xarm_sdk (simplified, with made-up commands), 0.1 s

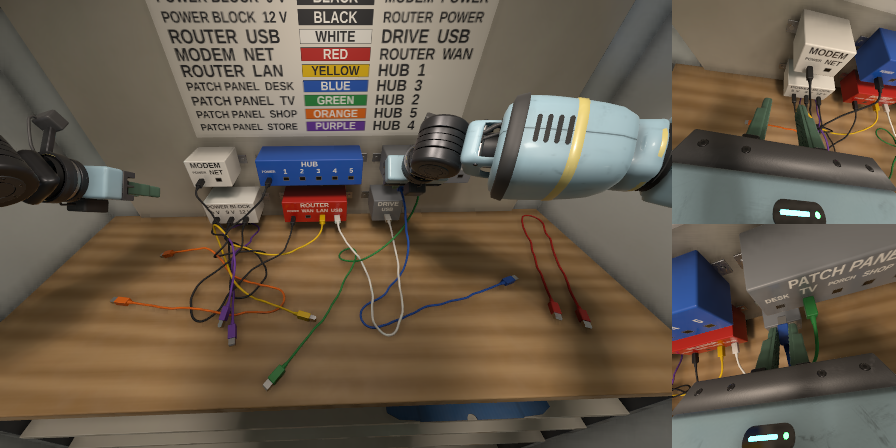R 674 -151 189, 71 0 -71, -1 -100 -1, 14. L 590 381 222, 77 -8 -64, -9 -100 1, 34. Base. Head 0 40. Camera 187 0 478, 76 0 -64, 0 -100 0
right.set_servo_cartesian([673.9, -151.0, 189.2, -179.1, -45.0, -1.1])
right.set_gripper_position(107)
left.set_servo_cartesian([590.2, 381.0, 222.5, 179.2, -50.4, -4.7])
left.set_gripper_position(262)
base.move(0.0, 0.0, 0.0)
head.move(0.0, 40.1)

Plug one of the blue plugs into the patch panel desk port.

right.set_servo_cartesian([678.8, -152.5, 190.1, -179.2, -45.0, -0.5])
right.set_gripper_position(1)
left.set_servo_cartesian([590.2, 381.0, 222.4, 179.2, -50.5, -4.7])
left.set_gripper_position(266)
